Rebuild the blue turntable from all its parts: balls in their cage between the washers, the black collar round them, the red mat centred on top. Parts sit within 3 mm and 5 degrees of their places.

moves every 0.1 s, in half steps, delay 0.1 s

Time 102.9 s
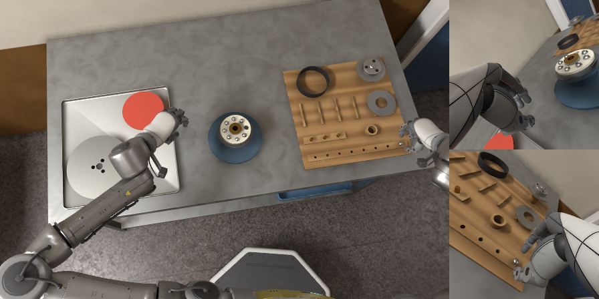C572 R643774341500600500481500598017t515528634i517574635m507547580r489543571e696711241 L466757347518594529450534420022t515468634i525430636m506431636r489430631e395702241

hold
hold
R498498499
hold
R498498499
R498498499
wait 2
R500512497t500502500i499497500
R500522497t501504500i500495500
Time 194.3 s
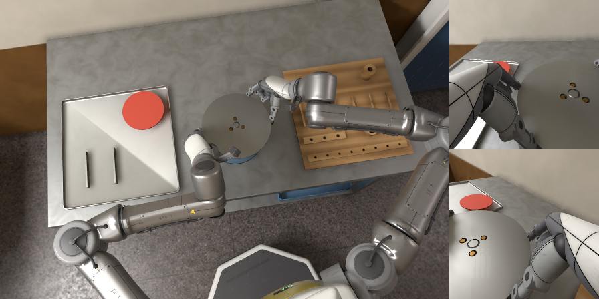C572 R527757364465590474442501582068t509492633i517604636m506547580r489544571e642713322 L491757335531591528567500426070t509508633i517391635m507453580r490457571e414724261

R498498496 L500498497
R497498495 L498498496i500496498
R497498495t500501500i500500499 L497498495i500495498
R497498495
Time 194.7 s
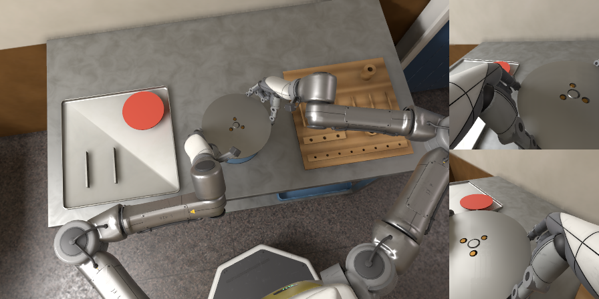C572 R527757364465590474442501582069t509491633i516605636m506547580r489544571e642714322 L491757335531591528568500426071t509509633i516391635m507453580r490457571e414724261

Rt500502500i500501499 L495498496i500494498
R501498498i500501500 L494498495i500496499
R504498501i500502500 L494498492t500499500i500498499
R512496508i500505499 L488498487t500501500
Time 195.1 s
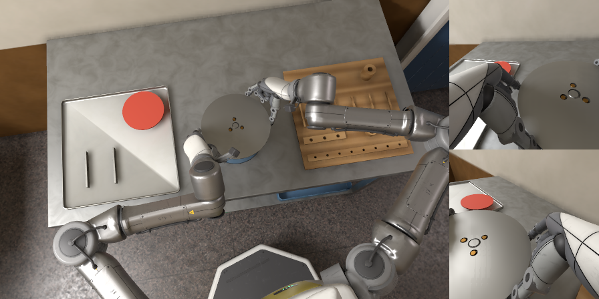C572 R527757364465590474442501582068t509492633i516606635m506547580r489544571e642714322 L490757334531591528568500426072t509509633i516387634m507453580r490457571e413724260

R516492512t500498500i500506499 L482494484t500502500i500501500
R516482512t500497500e501500498 L480482483e485486484
R513470509e500486497 L483470486e486476488
R506458505 L489460491e492470491
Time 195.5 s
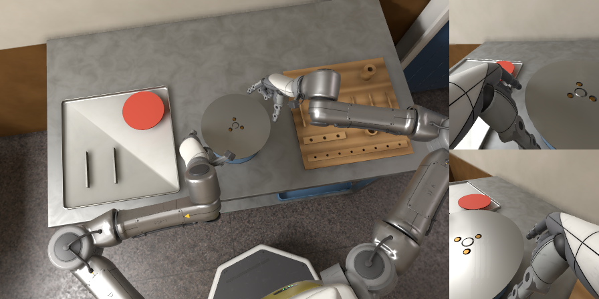C572 R530755367465590474442501582074t509490633i516612634m506547580r489544571e644712320 L487754332531591528568500427074t509510633i516388634m507453580r490457571e410722257

R492448501501502498500 L490456499500502500500
R456450502501508498500 L467458516500508500500
R422462504500512500500 L441468531500512500500
R396480507500514500500 L418490543500514500500
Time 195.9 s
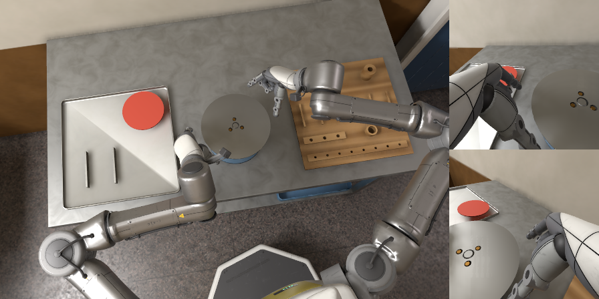C572 R525746368464590476445501584074t509490633i516612634m506547580r489544571e637710325 L482746334532591527565500424074t509510633i516388634m507453580r490457571e407717253

R387496508501516498500e400518557 L408506548501516498500
R384502508501520498500e394514551 L407514549501520498500
R384502505502520501500 L407516549501522498500
R384502505502522501500 L407516549503522500500
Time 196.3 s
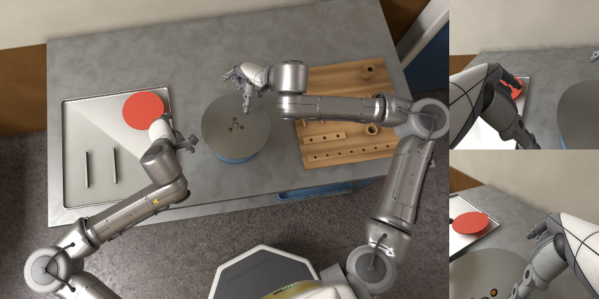C572 R502745370463590480456502590074t509490633i516612634m506547580r489544571e616713335 L464748344536591522555499416074t509510633i516388634m507453580r490457571e400720245

R384504505502522501500 L406516551503520500500
R384504505502522501500 L406518551502520501500
R386504507502522501500 L406518551500522500500e502502501
R384504508503522500500e369504505 L409516550501522498500e509498514
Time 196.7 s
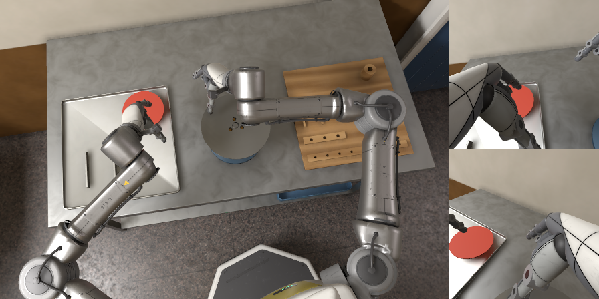C572 R478746372460590485470502595074t509490633i516612634m506547580r489544571e590716340 L445751354539591516541498409074t509510633i516388634m507453580r490457571e399721242

R387508508503522500500e371504496 L409516550503520500500
R394524506503520500500e377516489 L409520550502518501500
R408548505502518501500e390530484 L413526549502516501500
R438574504502516501500e422546486 L431540540502514501500
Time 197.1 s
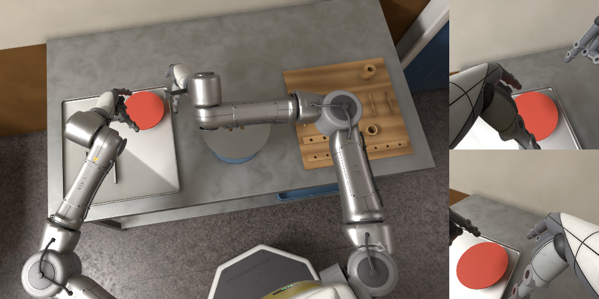C572 R457748374459591490482502598074t509490633i516612634m506547580r489544571e571716339 L428755364541591510528498404074t509510633i516388634m507453580r490457571e401721246

R466584502502512501500e453550491 L450550530502510501500
R489574501502508501500 L473550516
R498552499 L490542505
R504526498502502501500 L498522499
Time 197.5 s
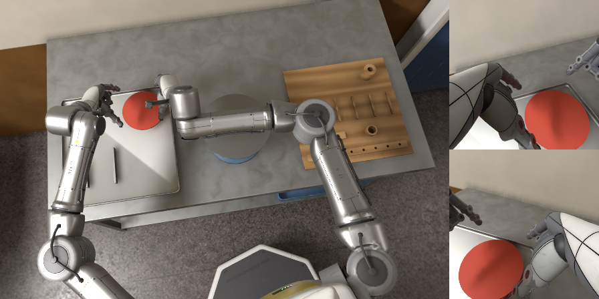C572 R447765375458591494491502600074t509490633i516612634m506547580r489544571e560726337 L416765371542590507520498402074t509510633i516388634m507453580r490457571e407727253

L503508497
R503500500
hold
R501502498 L504500498
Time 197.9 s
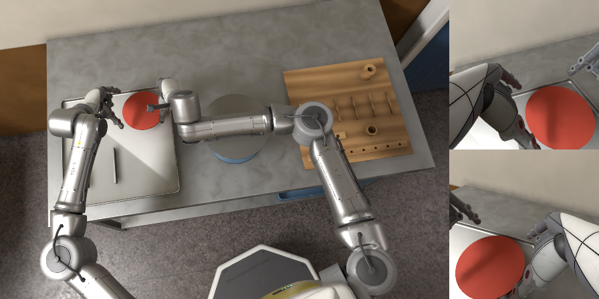C572 R447767375458591495491501600074t509490633i516612634m506547580r489544571e560727337 L416767370542591508521499402074t509510633i516388634m507453580r490457571e406727253

R504510498 L506510500
R506520500 L507522498
R504530501 L504532498
R503532500 L504534498
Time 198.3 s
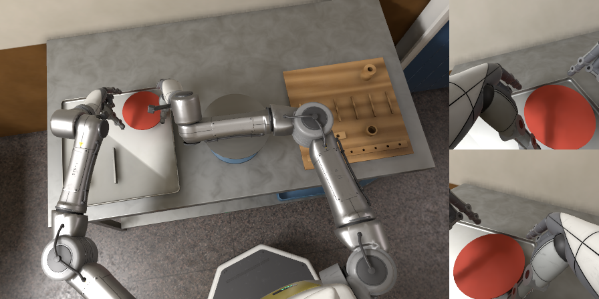C572 R448771375458591495491501600074t509490633i516612634m506547580r489544571e560730337 L416771371542591508521499402074t509510633i516388634m507453580r490457571e407730253

R501530498 L503528497
R500522497 L504520498
R495512496 L508512499
R493506496 L514508499
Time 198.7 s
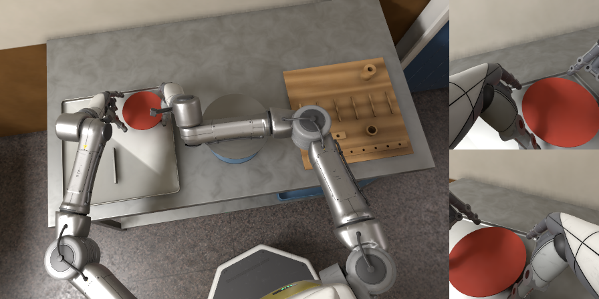C572 R447777375458591495491502600074t509490633i516612634m506547580r489544571e560733336 L417776371542591508521499402074t509510633i516388634m507453580r490457571e407733253

R493502496 L514502499
R494500498
L506496500
L504496498
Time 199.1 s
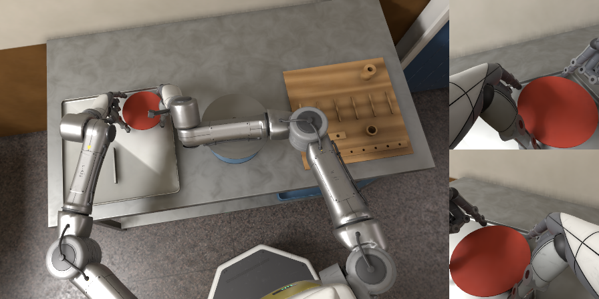C572 R445778375458591495491502600074t509490633i516612634m506547580r489544571e558734336 L418777371542591508521499402074t509510633i516388634m507453580r490457571e407733253

hold
L503498497
hold
hold
R501498498 L503498497
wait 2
Rt500502501 Li500502501
Rt501506501i500496501 Lt501496501i500509502
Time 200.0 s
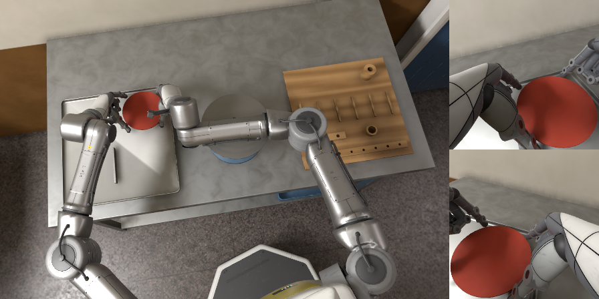C572 R445778375458591495491501600074t509490633i516612634m506547580r489544571e558734336 L419777371542591508521499402074t509510633i516388634m507453580r490457571e407733253

Rt501505501i500495501 Lt501495501i500510502
Lt501494500i500507500
Rt500501500i500495500 Lt501496500i500501500
Ri500495500 L503496497500502500500t499500500
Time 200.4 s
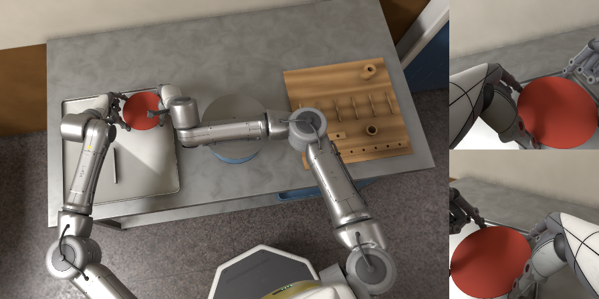C572 R445778375458591495491501600067t509494634i516607635m506547580r489544571e558734336 L418777371542591508521499402064t510505634i516397635m507453580r490457571e407733253

Rt500496499i500495500 Lt499497501i500505501m500500499r500500499
Rt499500500i500498501 Lt500492502i501510502m500500496r500500497
Rt500507502i500495501m500500498r500500498 Lt500491501
Rt500510502i500492501m500500496r500500497 Lt500492501m500500496r500500497
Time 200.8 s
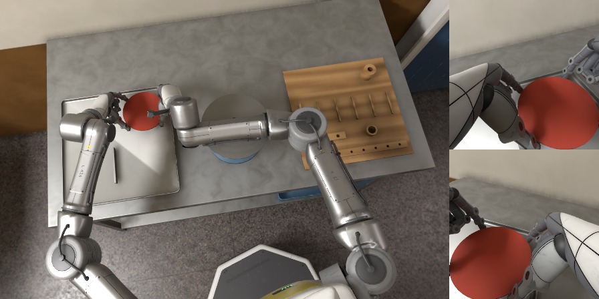C572 R445778375458591495491501600067t509492634i516603636m506547580r489544571e558734336 L418777371542591507520499402059t510502635i516400636m507453578r490457570e407733253

Rt500508502r500500497 Lt499494500i500505500m500500497r500500497
R500498497t500508501i501492501m501500497r500500497 Lt499496500i500506500m500500497r500500497
Rt499508501m501500497r500500497 Lt499496500m500500497r500500497
Rt499508501m500500497r500500497 Lt499494501i501507501m500500497r500500497
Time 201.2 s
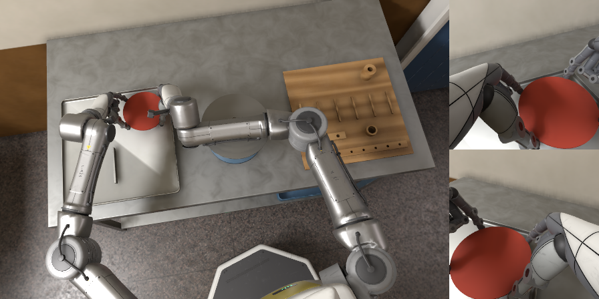C572 R445777375458591495491502600063t509495634i516601636m507547576r489544567e558733336 L418777371542591507520499402058t510501634i515401636m507453574r490457566e407733253

Rt499507501m500500497r500500497 Lt499493501m500500497r500499497
Rt499507501m500500497r500501497 Lt499493501m500500497r500499497
R501492498t499507501m500500497r500501497 L504492498t499493500m500500497
R501482498t499508501i501492501m500500497r500501497 L504482498t499493500m500499498r500499498
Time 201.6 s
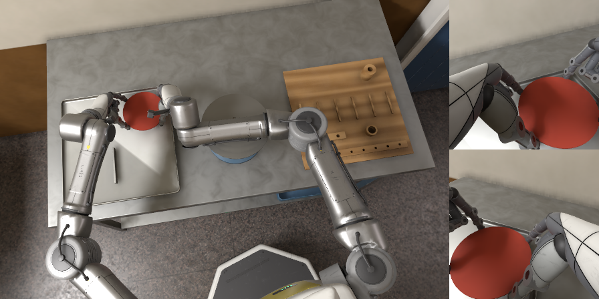C572 R445777375458591495491501600063t509495634i516600636m507547572r489544563e558733336 L418777371542591507520499402057t510501635i515401636m507453570r490456562e407733253

R500466497t499508501m500501497r500501498e492478501 L505468497t498494500m500499498
R500454497500498500500t498507501e494470500 L508454497500498500500t498495500m500499499r499498499
R501440498500496500500t498507501m500501498r500502499e500468500 L510440495t498495500i502507500
R506428500500494500500t498508501m500501499e497462503 L512428495500496500500t498495500
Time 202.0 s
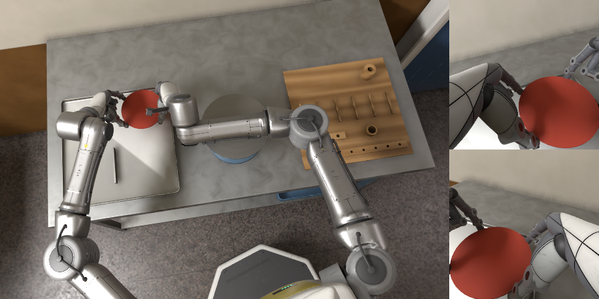C572 R445772375458591495491501600062t510495634i516600636m507548569r489545561e558730336 L418772370542591507521499402056t510499634i515402636m507452568r489454561e406730253

R513418498500494500500t498508501e507456504 L519420493500494500500t498494501
R520412496500492500500t498508501e517452504 L528410490500492500500t498494501
R535416490499492502500t498508501e533458508 L544416483500492500500t498492500i502507500
R550424485499490502500t498508501e547460509 L559424477500492500500t497492500i501507500
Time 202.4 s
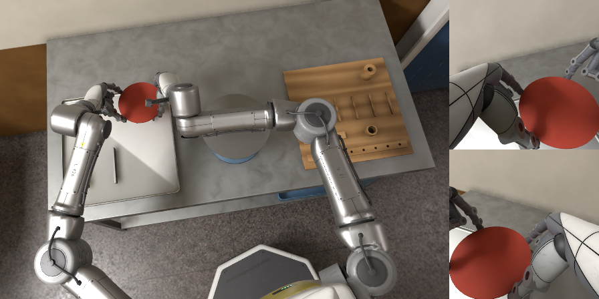C572 R448757375459591493487501599063t510495634i516599636m507549568r489547560e561721337 L420757369541591509525499403056t510500634i516403636m507452568r489453560e405723251

R567446481500490500500t498508501e567474511 L576446473500492500500t497492500
R578468480500490500500t497508501 L587470470500490500500t497492500
R585484478498488499500t497508501 L594484468500490500500t498491500i502508500
R586492477497488500500t497508501 L597490465500490497500t497491500
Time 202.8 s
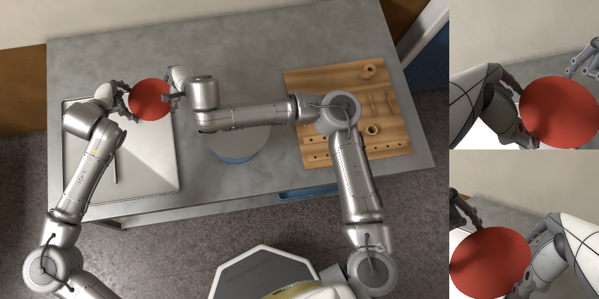C572 R463745371459591491479500598062t510496634i516599636m507549568r489547560e580715340 L436745364539591513533499406055t511499634i516403636m507452568r489453560e402716247

R585492476497488500500t497508501i502493501 L597494465500492497500t497491500i501509500
R586494474498488499500t497508501 L598494466500492500500t497491500e509496514
R586494474498488499500t497508501 L598494466500490500500t497491500e512490516
R586496474497488500500t496508501 L598492466498490499500t497491500i502509501e517494523
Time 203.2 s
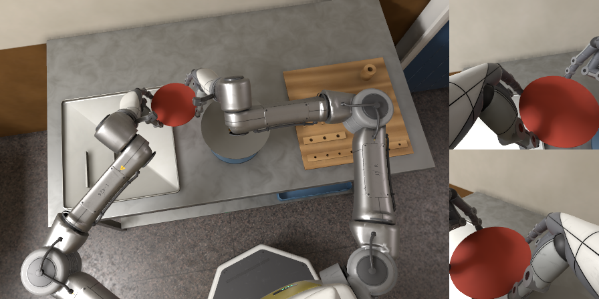C572 R481744367460591488472501596063t510496634i516600636m507549568r489547560e600714339 L454744357538591516540499408054t511498634i515404635m507452568r489453560e403715248

R585494476497488500500t496507501 L597496465498490499500t497491500e522500530
R585494476498488499500t496507501 L597492468500492500500t496491500e525496532
R585492473500488500500t496508501e586486471 L595494466500492500500t497491500
R585494473500490500500t496508501e585482466 L595494466498492499500t496491500
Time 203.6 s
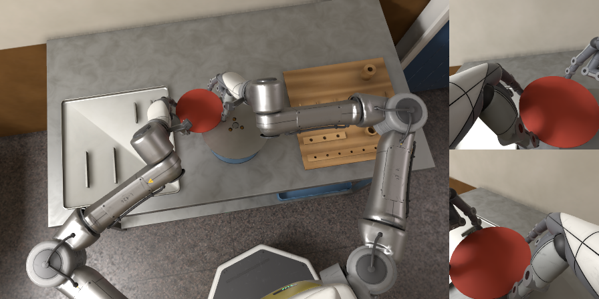C572 R499744362461591484465501593063t510495634i516599636m507549568r489547560e619713334 L473743350537591519547499412054t511498634i516404635m507452568r489453560e407714253

R582496473498490499500t496508501 L593496467498494499500t496491500
R575502475498492499500t496508501 L587502470500494500500t496491500
R561508479497494500500t496508501 L572510475t496492500
R547518483497494500500t496508501 L555518482501498498500t496492500
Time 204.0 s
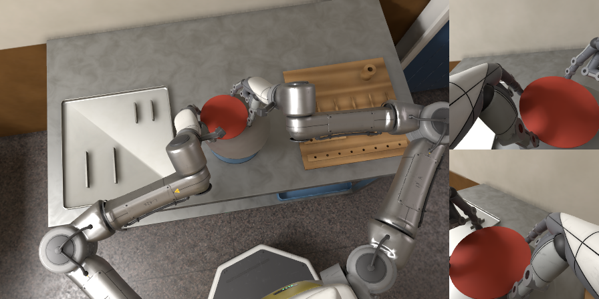C572 R515744358462591482460501591063t509495634i516599636m507549568r489547560e635710326 L491743344536591521552499414053t511498634i516404636m507452568r489453560e414713261

R527524487t496508501 L535524488t496492500
R511524491500498500500t496508501 L518526492498500499500t495492500
R501518493t496508501 L507518495t495492500
Rt496508500 L504508498t495492500
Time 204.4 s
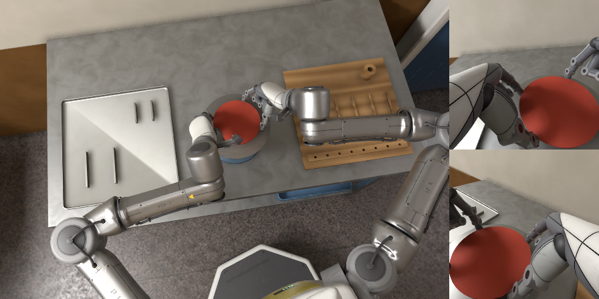C572 R521749356462591481458501591063t510495634i516599636m507549568r489547560e639711323 L496748342536591521553499415053t511498634i516404636m507452568r489453560e416716263

Rt496508500 Lt495492500
Rt496508500 Lt495491500
Rt495508501 Lt495491500
R493500496t495508501 L500498497t495491500
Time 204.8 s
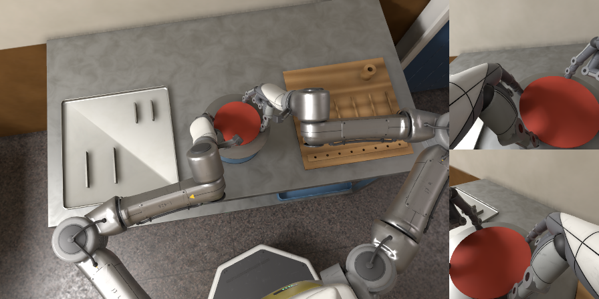C572 R521749356462591481458501591062t510496634i516599636m507549568r489547560e639711323 L497749342536591521552498415053t511498634i516404636m507452568r489453560e416717263

R488502495t495508501 L496500499t495491500
R488502495t495508501 L496504499t495492500
R491504495t495508501 L498506499t495492500
R495506496t495508501 L503506497t495491500
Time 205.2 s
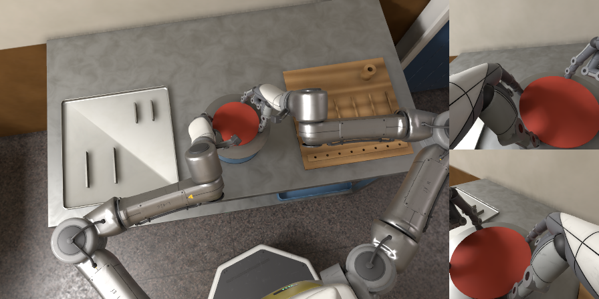C572 R520750356462591481458501591063t510495634i516599636m507549568r489547560e638712324 L495750342536591520552498415053t511498634i516404636m507452568r489453560e415717263

R497506495t495508501 L504504498t495491500
R497504495t495508501 L504502498t495492500
Rt494508501 Lt495492500
Rt494508500 Lt495491500
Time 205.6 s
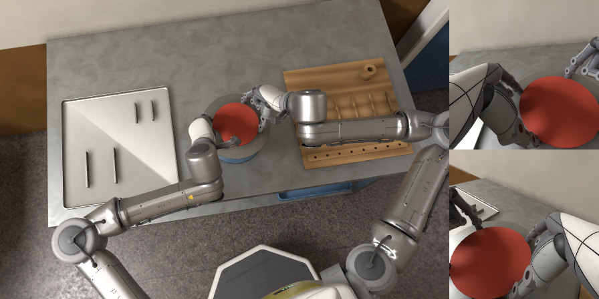C572 R520751356462591481458501591063t509495634i516599636m507549568r489547560e638712324 L495751342536591521552498415053t511498634i516404636m507452568r489453560e415718263

Rt494508500 Lt495491500
Rt494508500 Lt495492500
Rt497504500i501497500 Lt497496500i501504500
Rt500500501i500501500 Lt500501500i500499500
Rt500499500
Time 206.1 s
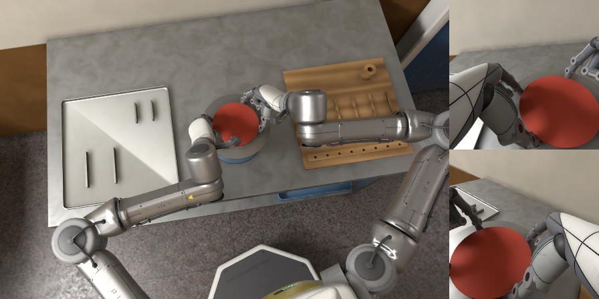C572 R520751356462591481458501591064t509494634i516600636m507549568r489547560e638713324 L496751342536591520552498415055t511499634i516404635m507452568r489453560e415718263

hold
Rt500499500i501500500 Lt500501500i501500500
Ri501501501 Lt500502500i501499500
Rt500498500i501504501m500500501r500499501 Lt499505500i501494500m500500501r500501501
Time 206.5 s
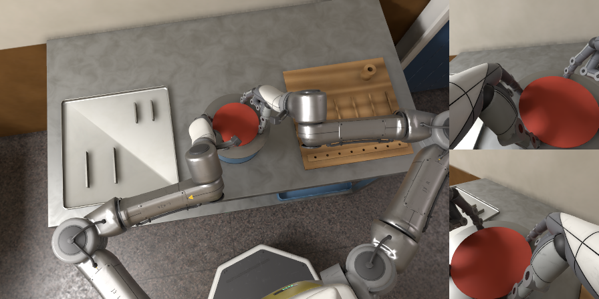C572 R520751356462590481458501591067t509492634i515603636m507549568r489547560e638713324 L496751342536591521552498415057t510500634i515402635m507452568r489453560e416718263

Ri502509499m500499506r500498505 Lt498509499i501490500m500501506r500502505
Rt500498500i501508498r500497507 Lt499509499i501488499m500502508r500501506
Rm500500506r500497507 Li500491499m500502508r500501506
Rm500500506r500499506 Lm500500506r501501506
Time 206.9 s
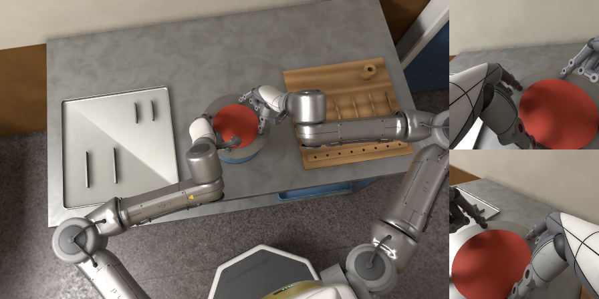C572 R520751356462590481457501591072t509491633i517610635m507548573r489544566e638713324 L496751343536591521552498415071t509509633i516390635m507453574r489455566e416718263

Rt500499500m500499506 Lm500499504
Lm500499503
Rr500500501 Lr500500501
hold
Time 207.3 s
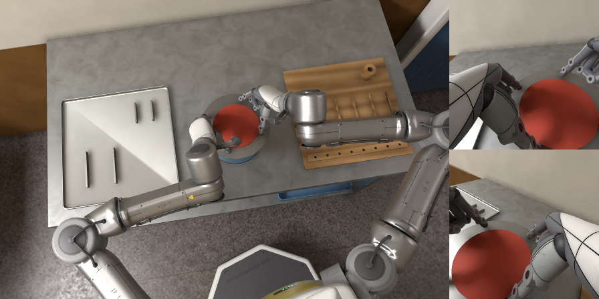C572 R520751356462590481457501591074t509490633i517612634m507547580r489543571e638713324 L496751343536591521552498415073t509511633i516389635m507453580r489456571e416718263

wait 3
Rm500500501
hold
R501496498 L498496496
R503492500 L494492495
R506482502 L492484493
R509474502 L491476492
R517468502 L486468485
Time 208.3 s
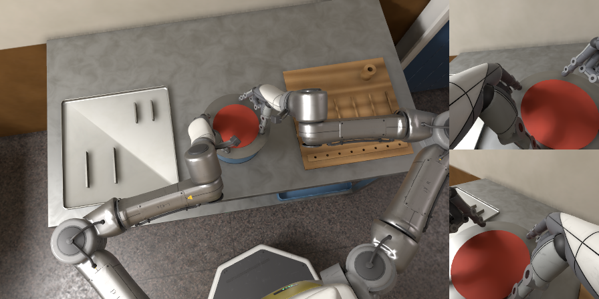C572 R521749356462590481457501590074t509490633i517612634m507547581r489543571e639711324 L495749342536591521552498415073t509511633i516389635m507453580r489456571e415717262

R526462501 L480462477e483472480
R538450502 L474452466
R550440504 L466440457
R551440502 L466440457
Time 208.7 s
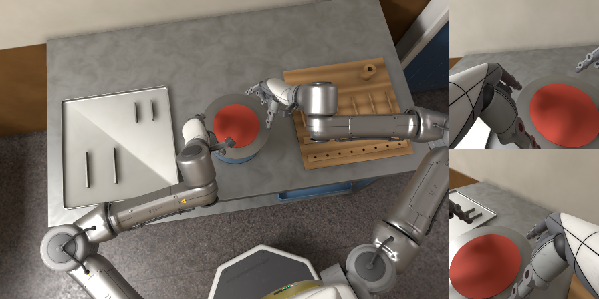C572 R527741358462590481458501591074t509490633i517612634m507547581r489543571e645705318 L491741337537591521552499415073t509511633i516389635m507453580r489456571e410710256

R541450501 L472450465
R526468501 L481470479
R510486501 L492486491
L497496497500500500500
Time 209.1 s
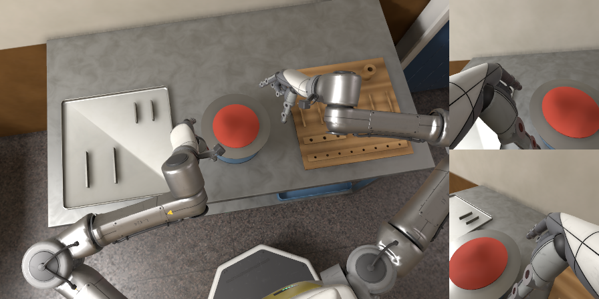C572 R535732358462590481458501591074t509490633i517612634m507547581r489543571e649701314 L486732331536591521552499415073t509511633i516389635m507453580r489456571e407706251

hold
hold
hold
hold
R497498497 L497498497
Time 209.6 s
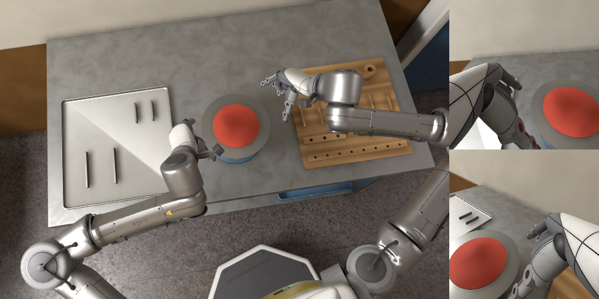C572 R535732358462590481457501591074t509490633i517612634m507547581r489543571e649701314 L486732331536591521552499415073t509511633i516389635m507453580r489456571e407706251

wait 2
R498498496
hold
R495500496 L501502498
R485512493 L512514508
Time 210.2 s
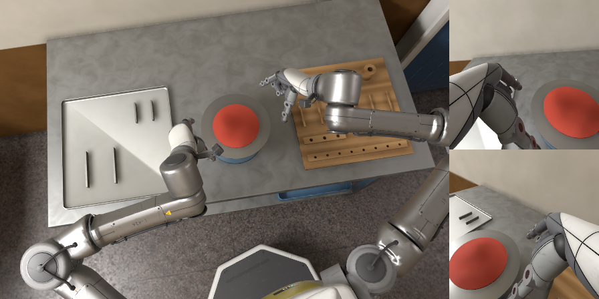C572 R534732358462590481457501591074t509490633i517612634m507547581r489543571e648702314 L485732331536591521552499415073t509511633i516389635m507453580r489456571e407706251

R471528491 L523528520
R455544488e467520532 L535544533
R445554484 L544554538
R448556484500502500500 L542558537
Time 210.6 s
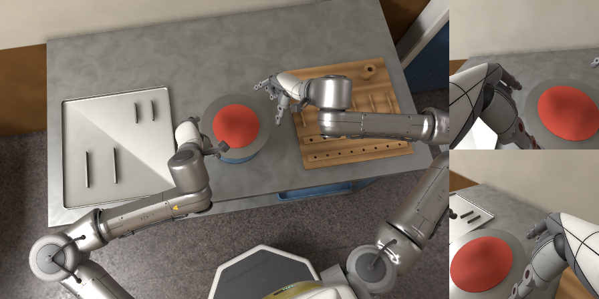C572 R528739357462591481457502590074t509490633i517612634m507547581r489543571e643705320 L491739337536591520552498415073t509511633i516389635m507453580r489456571e412711259

R461554487 L535556527501498498500e529536533
R477544490 L519544514
R491530492 L506530502
R498514496 L501514496
